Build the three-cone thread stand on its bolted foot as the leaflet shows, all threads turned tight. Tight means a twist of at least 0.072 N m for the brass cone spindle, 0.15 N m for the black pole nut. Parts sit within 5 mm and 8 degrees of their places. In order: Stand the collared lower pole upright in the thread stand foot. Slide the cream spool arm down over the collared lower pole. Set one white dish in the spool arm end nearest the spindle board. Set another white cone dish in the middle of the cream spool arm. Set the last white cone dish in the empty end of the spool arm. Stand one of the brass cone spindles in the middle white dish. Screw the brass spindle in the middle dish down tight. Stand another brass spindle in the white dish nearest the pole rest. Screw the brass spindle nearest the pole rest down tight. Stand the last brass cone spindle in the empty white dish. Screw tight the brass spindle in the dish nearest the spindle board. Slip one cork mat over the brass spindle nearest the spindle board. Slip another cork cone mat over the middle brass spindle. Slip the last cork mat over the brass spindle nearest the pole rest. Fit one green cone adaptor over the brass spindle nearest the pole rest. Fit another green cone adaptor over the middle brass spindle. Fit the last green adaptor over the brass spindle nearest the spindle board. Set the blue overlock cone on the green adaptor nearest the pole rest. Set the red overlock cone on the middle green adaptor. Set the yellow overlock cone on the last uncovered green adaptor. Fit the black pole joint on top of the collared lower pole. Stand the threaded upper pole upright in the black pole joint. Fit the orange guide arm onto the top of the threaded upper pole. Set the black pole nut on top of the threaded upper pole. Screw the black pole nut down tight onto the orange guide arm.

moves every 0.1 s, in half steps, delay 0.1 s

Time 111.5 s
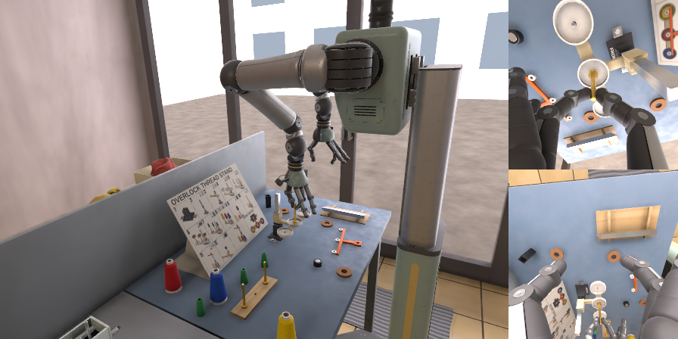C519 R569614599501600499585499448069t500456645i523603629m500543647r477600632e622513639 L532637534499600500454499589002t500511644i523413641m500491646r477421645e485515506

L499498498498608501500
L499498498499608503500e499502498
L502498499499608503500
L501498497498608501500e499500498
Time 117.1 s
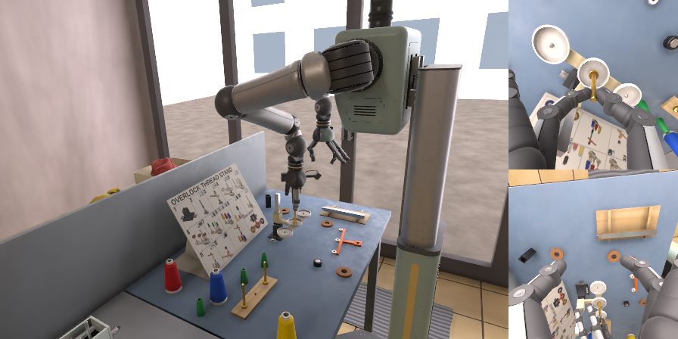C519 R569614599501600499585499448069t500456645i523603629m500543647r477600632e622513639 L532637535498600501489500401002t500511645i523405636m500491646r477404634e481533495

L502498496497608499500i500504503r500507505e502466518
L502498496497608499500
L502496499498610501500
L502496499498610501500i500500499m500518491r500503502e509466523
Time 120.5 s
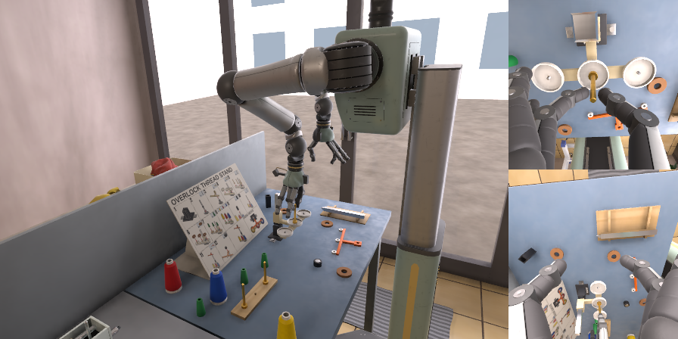C519 R569614599501600499585499448069t500456645i523603629m500543647r477600632e622513639 L532637535498600501556501583013t500517645i523417643m500486647r477417643e482523501

L500500496502390499500i500487491r500489492
L501500494502392499500i500489492r500491493
L502500496503394501500i500492493r500493494
L502500496503392501500r500493494
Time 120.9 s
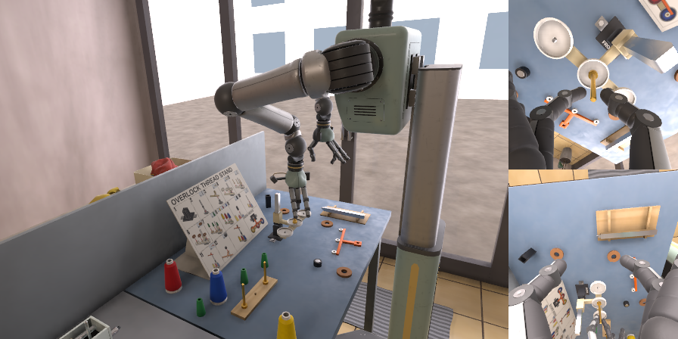C519 R569614599501600499585499448069t500456645i523603629m500543647r477600632e622513639 L532637535499600501477499597017t500518645i523401633m500483646r477403634e480530496

L501498497502392499500e502524487
L501498497502392499500e500514493
L501500497502392499500i500499499e501500502
L502500499503392501500
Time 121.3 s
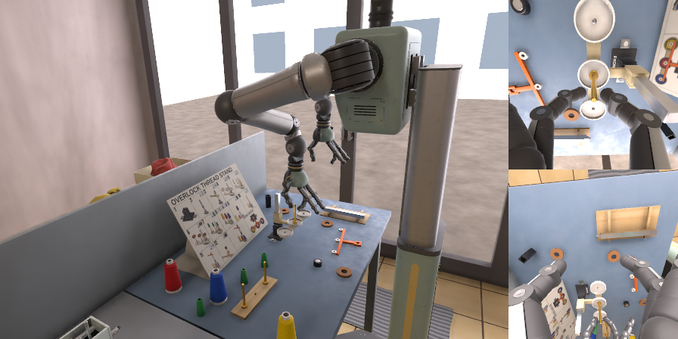C519 R569614599501600499585499448069t500456645i523603629m500543647r477600632e622513639 L532637535499600501414498550017t500518645i523398629m500483646r477398629e480536493

L500498500503392501500e499496503
L501498497502392499500e500500500
L501498497502392499500e498496501
L501500497503392501500e497498499
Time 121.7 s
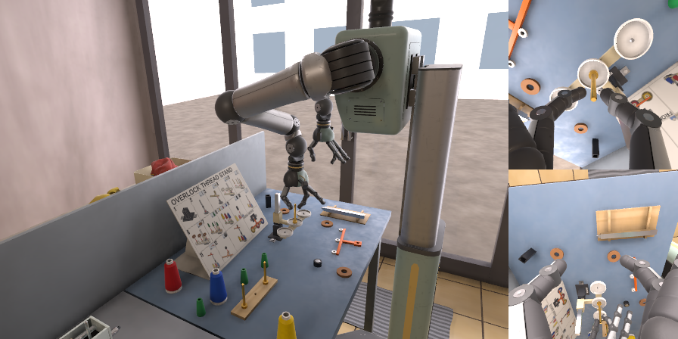C519 R569614599501600499585499448069t500456645i523603629m500543647r477600632e622513639 L532637535498600500404499472017t500518645i523398629m500483646r477398629e481536493

L501498497503392501500e499502498
L501498497503392498500e500496500
L499498498503392498500
L499498498503392501500e501500502
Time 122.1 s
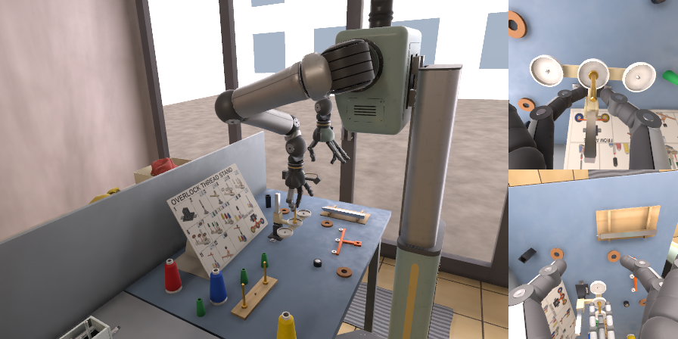C519 R569614599501600499585499448069t500456645i523603629m500543647r477600632e622513639 L532637535498600501454500411017t500518645i523398629m500483646r477398629e481536493

L500500496503392501500e502500503
L501498497502400499500
L501498497502438499500
hold
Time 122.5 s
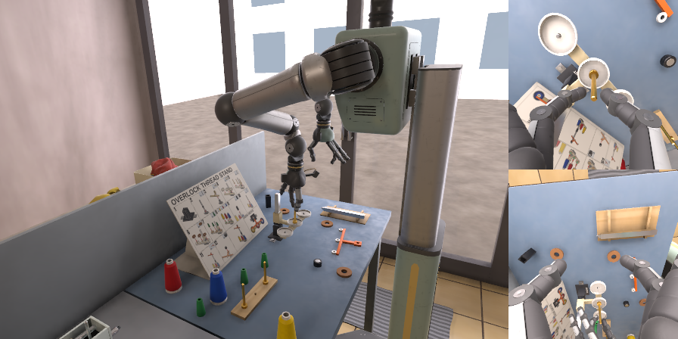C519 R569614599501600499585499448069t500456645i523603629m500543647r477600632e622513639 L532637535499600500528501404017t500518645i523398629m500483646r477398629e481537492

L501500497500496500500
L501500497500500500500
Lt500498500m500501500
L502498496t500494500m500505500
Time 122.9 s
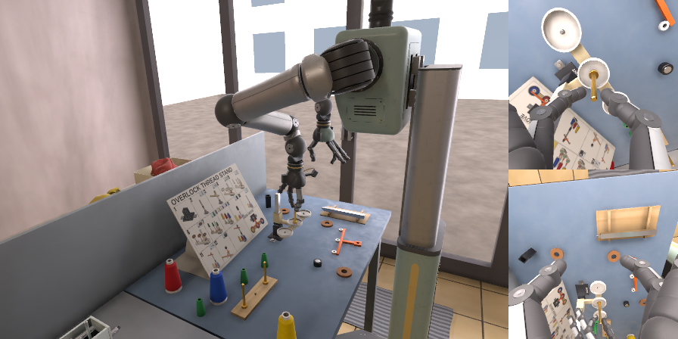C519 R569614599501600499585499448069t500456645i523603629m500543647r477600632e622513639 L532637535498600500532501405017t500518645i523398629m500483646r477398629e481538491

hold
Lt500494500m500505500
Lt500494500m500505500
L501498497t500494500m500505500
